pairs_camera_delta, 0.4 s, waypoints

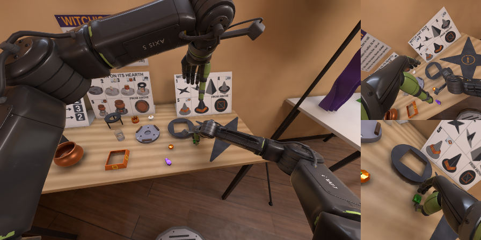R 91 120 714, -1 75 66, -13 -65 75, 34, tips 15 23 124, 23 70 125, 6 73 125, -10 40 65, -21 39 58. L 60 -108 412, 0 75 66, 5 66 -75, 96, tips 15 12 123, 21 -106 124, 4 -106 125, -13 -107 122, -28 -104 102. Base. Head -3 41. Camera 577, 0 -75 -66

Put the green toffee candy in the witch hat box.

R: position x=+0 y=+7 z=+4 rotation rx=-0.4 ry=+0.1 rz=-0.2 grip=+5 thumb thumb_x=+0 thumb_y=-3 thumb_z=+1 index index_x=+1 index_y=+4 index_z=+1 middle middle_x=+1 middle_y=+0 middle_z=+1 ring ring_x=+0 ring_y=+0 ring_z=+2 little little_x=+0 little_y=+0 little_z=+1 | L: position x=+0 y=+0 z=+1 rotation rx=+0.0 ry=+0.0 rz=+0.0 | base forward=+0 left=+0 turn_left=+0.0
